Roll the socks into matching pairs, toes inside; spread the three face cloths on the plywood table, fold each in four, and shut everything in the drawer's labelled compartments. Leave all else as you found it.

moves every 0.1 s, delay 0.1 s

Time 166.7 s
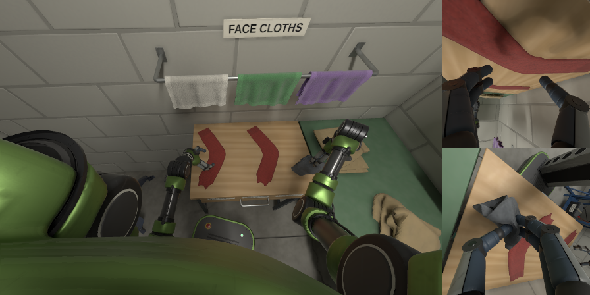C560 R615679327466591475427458446002t500486643i512505647m488505648e577648263 L482693343557576530459494591079t500549646i512453647m488453647e443651225 E514560

R482514486499500501500
R483514487
R485514488498500502500
R488515490498500503500
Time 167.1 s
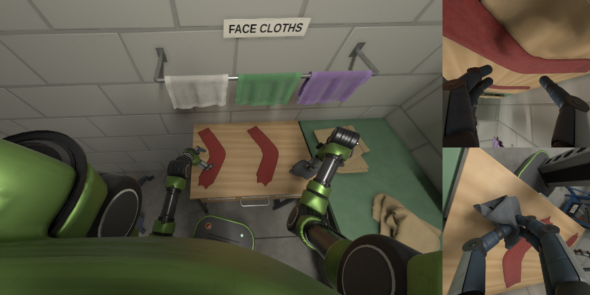C560 R609684323467591475427458446002t500486643i512505647m488505648e572651257 L482693343557576530459494591079t500549646i512453647m488453647e443651225 E514560

R491515493497500504500
R496516496495500507500
R499516499492500511500
R502516501490500514500
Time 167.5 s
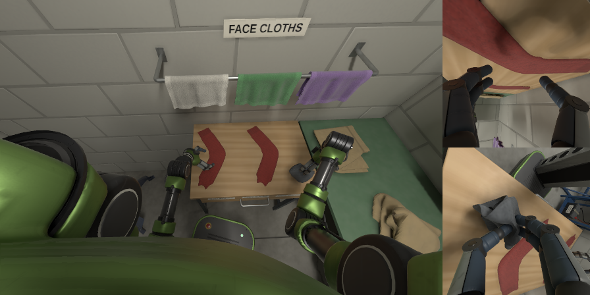C560 R605689321462588472429453447002t500486643i512505647m488505648e571652256 L482693343557576530459494591079t500549646i512453647m488453647e443651225 E514560

R503515502488500515500
R504515502488500515500
R504514502489500515500
R504514502489500514500
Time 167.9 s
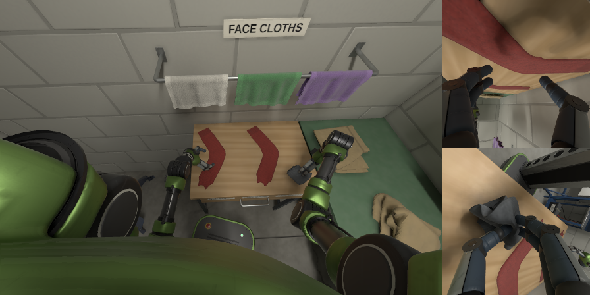C560 R606694321448576461439435455002t500486643i512505647m488505648e577648263 L482693343557576530459494591079t500549646i512453647m488453647e443651225 E514560

R505513503490501514500
R505512504490501513500
R506510504492501511500
R505508503493500509500
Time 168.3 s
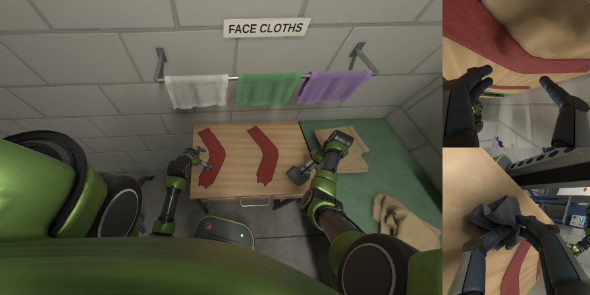C560 R607699322436561453451421464002t500487643i512505647m488506648e585642272 L482693343557576530459494591079t500549646i512453647m488453647e443651225 E514560

R504506501495500506500
hold
R500502500499500501500
hold
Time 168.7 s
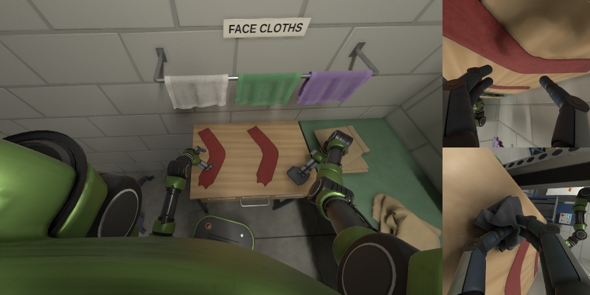C560 R609701323431552449458414469002t500487643i512506647m488506648e591635278 L482693343557576530459494591079t500549646i512453647m488453647e443651225 E514560

R499500499500500500500
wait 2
R498499498500500500500t500520491i500480489m500479488
R497497497t500508497i500495495m500494494
R497496497t500494502i500511499m500510498
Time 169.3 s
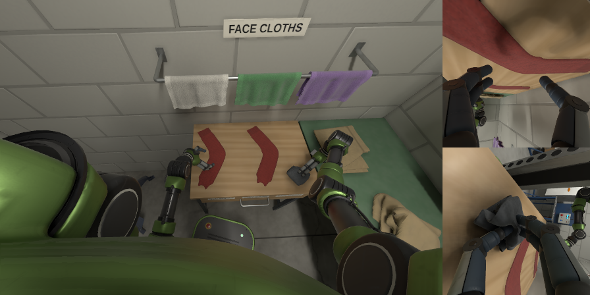C560 R609700323431551449459414470002t500487643i512506647m488506648e591635279 L482693343557576530459494591079t500549646i512453647m488453647e443651225 E514560

R497496497t500488503i500516499m500516499
R498496498t500486503i500516499m500516499
R499496499t500488502i500512500m500512500
R500496500t500491501i500504500m500504500
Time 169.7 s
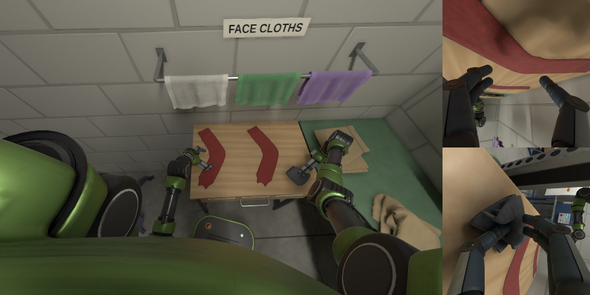C560 R608699323431551449459414470023t500480645i512520646m488520646e590636277 L482693343557576530459494591079t500549646i512453647m488453647e443651225 E514560

R501496500t500493501
R503497502t500494501m500498500
R507497505i500499500
R510497508t500497501m500499500
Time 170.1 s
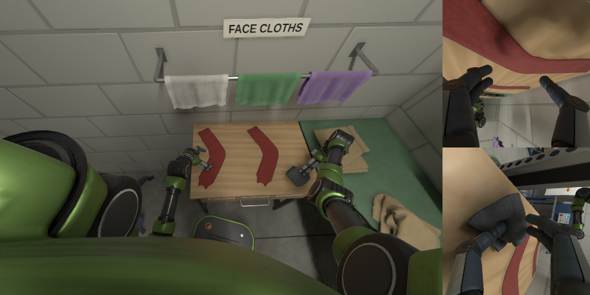C560 R608698323431551449459414470033t500474645i512524646m488524646e590636278 L482693343557576530459494591079t500549646i512453647m488453647e443651225 E514560

R513498510t500499501
R516498512
R517498512t500501500
R512498509t500502500
